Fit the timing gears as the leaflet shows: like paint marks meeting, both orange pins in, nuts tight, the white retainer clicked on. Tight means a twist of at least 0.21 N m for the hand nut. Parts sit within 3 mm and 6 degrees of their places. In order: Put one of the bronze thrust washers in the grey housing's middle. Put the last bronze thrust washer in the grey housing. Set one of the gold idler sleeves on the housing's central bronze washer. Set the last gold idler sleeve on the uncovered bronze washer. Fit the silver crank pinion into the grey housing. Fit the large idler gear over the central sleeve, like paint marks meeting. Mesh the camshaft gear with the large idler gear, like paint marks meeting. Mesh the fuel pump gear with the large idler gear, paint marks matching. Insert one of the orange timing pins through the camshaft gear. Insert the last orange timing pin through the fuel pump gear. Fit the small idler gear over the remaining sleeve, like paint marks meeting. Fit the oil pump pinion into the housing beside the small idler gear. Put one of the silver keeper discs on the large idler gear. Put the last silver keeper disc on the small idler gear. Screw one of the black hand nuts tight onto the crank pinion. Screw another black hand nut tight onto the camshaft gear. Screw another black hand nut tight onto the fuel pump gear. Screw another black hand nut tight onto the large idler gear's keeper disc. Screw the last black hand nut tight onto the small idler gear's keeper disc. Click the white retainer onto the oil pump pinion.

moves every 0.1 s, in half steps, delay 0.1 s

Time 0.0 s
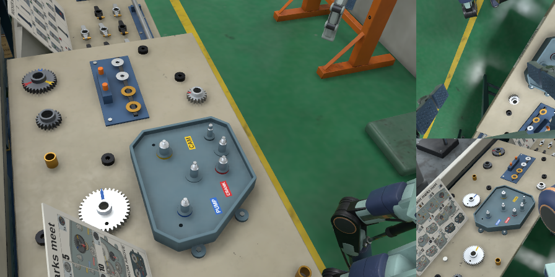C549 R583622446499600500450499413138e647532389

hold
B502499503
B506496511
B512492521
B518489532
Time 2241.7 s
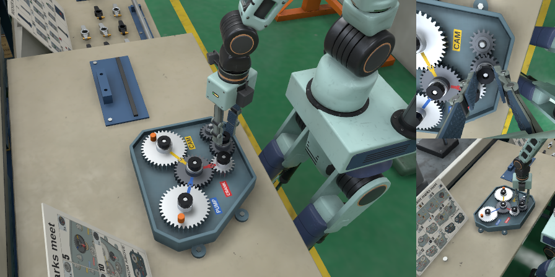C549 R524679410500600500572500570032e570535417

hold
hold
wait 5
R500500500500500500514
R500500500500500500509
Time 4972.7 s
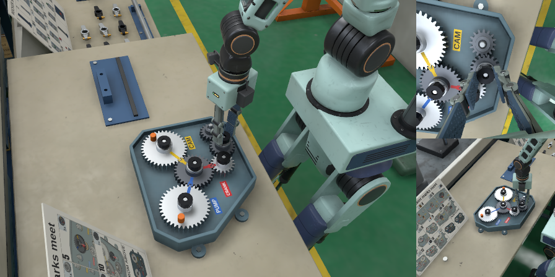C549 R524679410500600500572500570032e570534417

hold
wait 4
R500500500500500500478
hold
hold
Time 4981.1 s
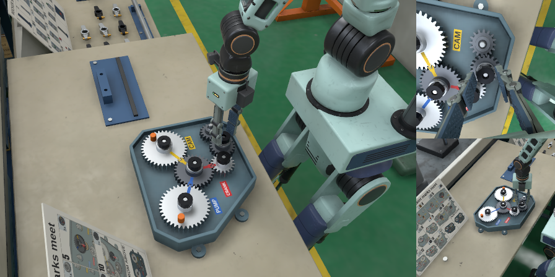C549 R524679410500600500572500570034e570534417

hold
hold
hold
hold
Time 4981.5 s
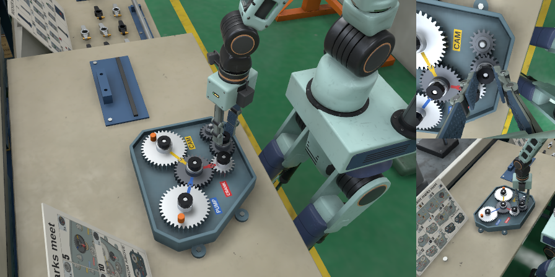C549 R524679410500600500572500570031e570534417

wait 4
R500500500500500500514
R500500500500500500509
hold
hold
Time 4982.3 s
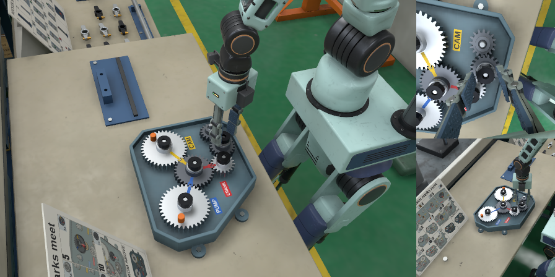C549 R524679410500600500572500570040e570534417

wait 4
R500500500500500500478
hold
hold
hold
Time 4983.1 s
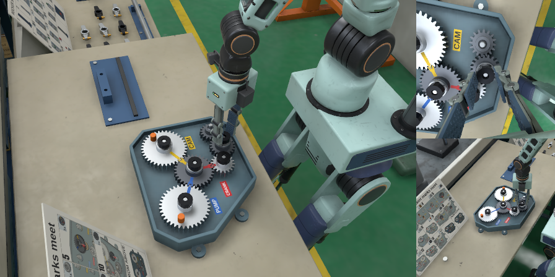C549 R524679410500600500572500570032e570534417

hold
hold
hold
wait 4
R500500500500500500514
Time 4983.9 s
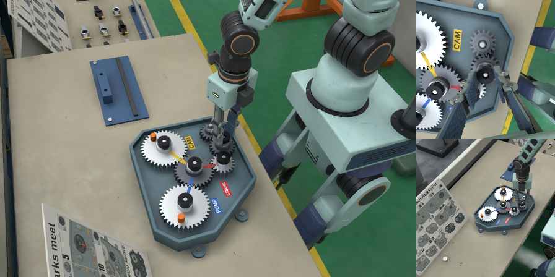C549 R524679410500600500572500570031e570534417

R500500500500500500509
hold
hold
hold
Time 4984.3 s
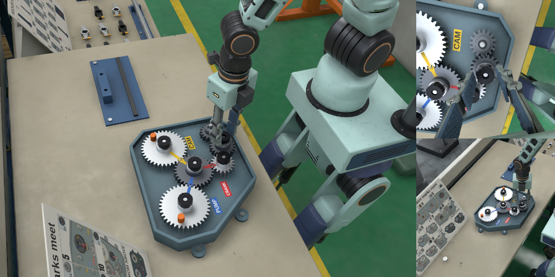C549 R524679410500600500572500570041e570534417

hold
hold
hold
R500500500500500500478
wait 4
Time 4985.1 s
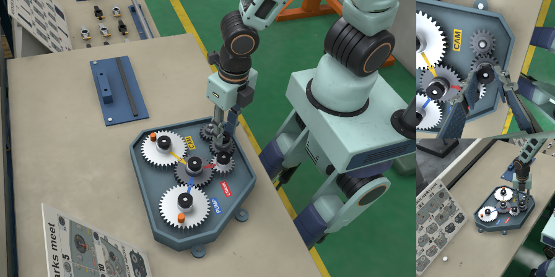C549 R524679410500600500572500570032e570534417

hold
hold
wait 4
R500500500500500500515
R500500500500500500509
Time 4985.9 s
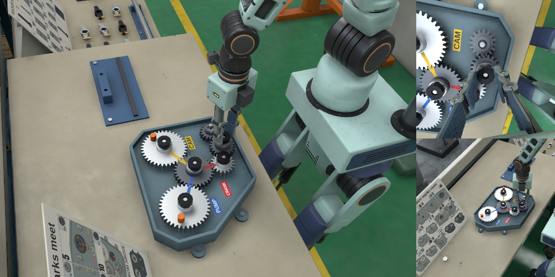C549 R524679410500600500572500570031e570534417

hold
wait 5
R500500500500500500478
hold
hold
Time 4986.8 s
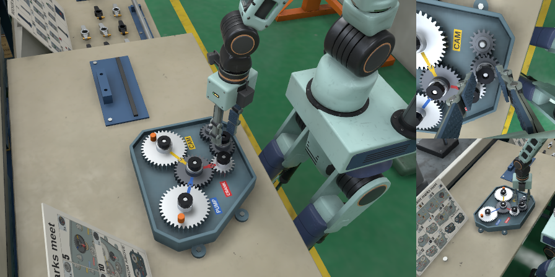C549 R524679410500600500572500570040e570534417

hold
hold
hold
hold
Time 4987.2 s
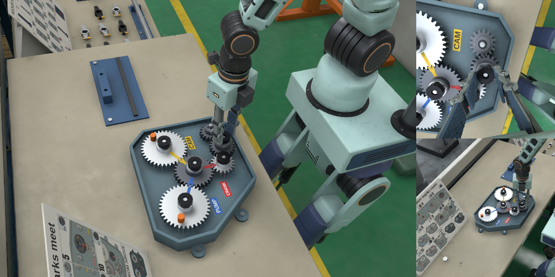C549 R524679410500600500572500570032e570534417

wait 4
R500500500500500500515
R500500500500500500509
hold
hold
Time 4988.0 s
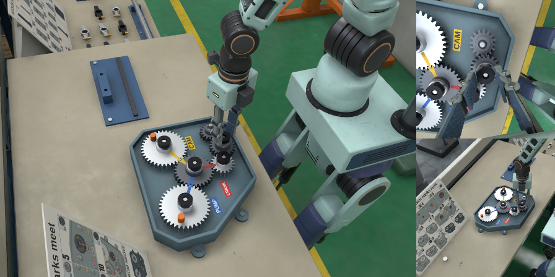C549 R524679410500600500572500570040e570534417

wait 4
R500500500500500500478
hold
hold
hold
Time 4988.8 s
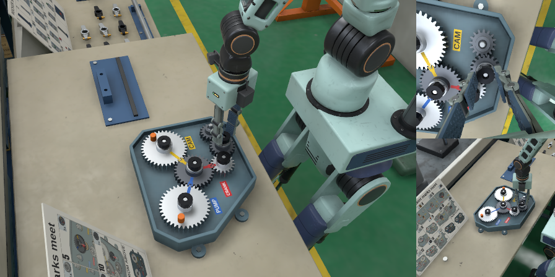C549 R524679410500600500572500570032e570534417

hold
hold
hold
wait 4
R500500500500500500515
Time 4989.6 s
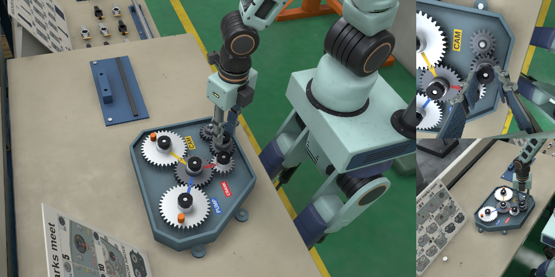C549 R524679410500600500572500570031e570534417

R500500500500500500509
hold
hold
hold
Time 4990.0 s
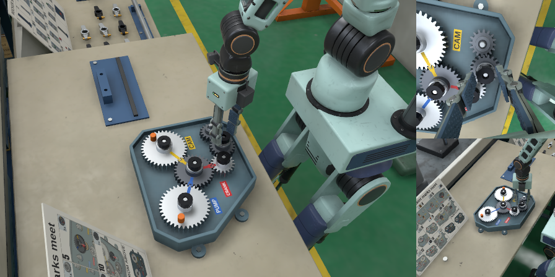C549 R524679410500600500572500570041e570534417

hold
hold
hold
R500500500500500500478
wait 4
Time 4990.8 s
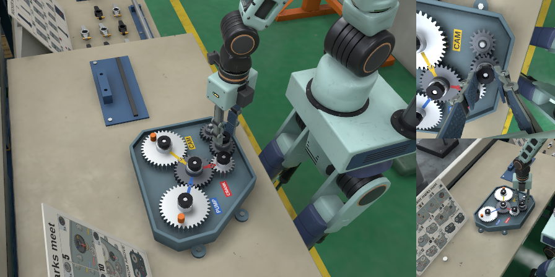C549 R524679410500600500572500570032e570534417

hold
hold
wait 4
R500500500500500500514
R500500500500500500509
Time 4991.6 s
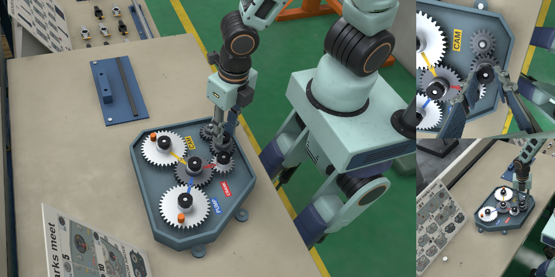C549 R524679410500600500572500570031e570534417

hold
hold
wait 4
R500500500500500500478
hold
